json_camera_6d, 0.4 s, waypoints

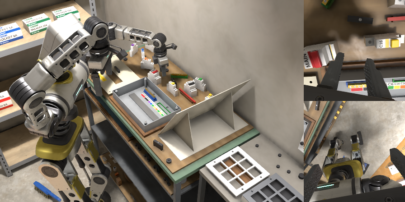R -165 -67 1226, 3 75 66, -19 65 -74, 110. L 61 -160 1944, 12 71 69, 27 65 -71, 34. Base. Camera 1281, -3 -75 -66
{"right": {"position": [-0.165, -0.067, 1.226], "rotation": [0.981, 0.105, -0.163, -0.192, 0.648, -0.737], "gripper": 0.110}, "left": {"position": [0.061, -0.160, 1.944], "rotation": [0.955, -0.272, 0.121, 0.274, 0.646, -0.713], "gripper": 0.034}, "base": [0.000, 0.000, 0.000]}

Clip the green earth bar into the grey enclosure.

{"right": {"position": [-0.165, -0.067, 1.226], "rotation": [0.981, 0.106, -0.162, -0.192, 0.648, -0.737], "gripper": 0.110}, "left": {"position": [0.147, -0.201, 2.020], "rotation": [0.996, 0.025, -0.083, -0.079, 0.663, -0.745], "gripper": 0.034}, "base": [0.000, 0.000, 0.000]}
